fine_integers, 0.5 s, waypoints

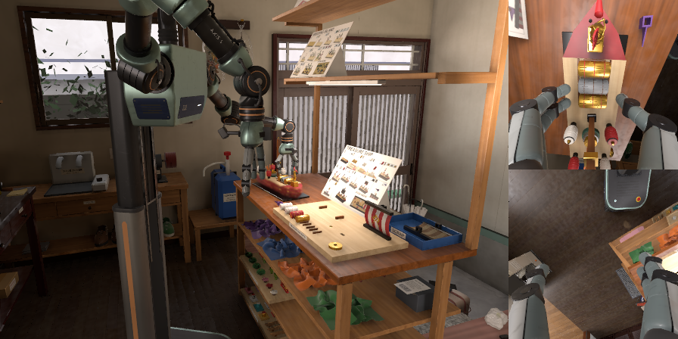R 411 -361 363, 0 0 -100, 0 100 0, 126, tips 0 -75 146, 12 74 147, -12 74 147. L 383 671 141, 0 0 -100, -80 -60 0, 66, tips 0 42 146, 12 -41 147, -12 -41 147. Base. Camera 581 -1175 593, -19 95 -24, 98 20 -1
41103,-36057,36261,9,-31392,5,12610,0,-7490,14558,1151,7365,14673,-1151,7365,14673,38291,67140,14071,-28103,14040,51,6601,0,4218,14568,1152,-4071,14670,-1151,-4115,14687,0,0,0

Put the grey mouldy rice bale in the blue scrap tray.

41107,-36048,36265,9,-31381,-8,12610,0,-7487,14560,1152,7360,14675,-1151,7360,14675,38319,67064,9548,-28084,14030,-74,6645,0,4261,14567,1151,-4155,14670,-1152,-4148,14688,-7,4,2
